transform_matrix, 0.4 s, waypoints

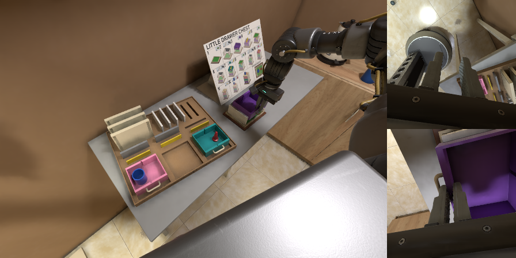R 489 -525 93, 3 1 -100, 96 27 3, 7. L 400 385 347, 0 0 -100, 87 -50 0, 26. Base. Camera 118 -32 646, 55 -26 -79, -42 -91 0
right matrix: -0.274 0.961 0.032 0.489 0.962 0.274 0.009 -0.525 0.000 0.033 -0.999 0.093; gripper: 0.007
left matrix: 0.499 0.867 0.001 0.400 0.867 -0.499 -0.002 0.385 -0.001 0.002 -1.000 0.347; gripper: 0.026
base: 0.000 0.000 0.000

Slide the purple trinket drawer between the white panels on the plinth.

right matrix: -0.274 0.961 0.035 0.490 0.962 0.274 0.009 -0.524 -0.001 0.036 -0.999 0.082; gripper: 0.000
left matrix: 0.504 0.864 -0.003 0.400 0.864 -0.504 0.004 0.385 0.002 -0.004 -1.000 0.347
